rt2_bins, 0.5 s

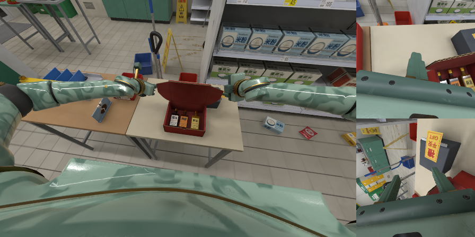R 569 -165 1027, 73 24 -64, -59 -24 -77, 70. L 560 194 990, 72 -28 -63, -37 -93 0, 0. Base. Camera 105 8 1451, 51 6 -86, 13 -99 0

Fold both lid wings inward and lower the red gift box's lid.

0 94 140 125 137 132 125 94 91 115 125 127 128 127 255 128 128 128
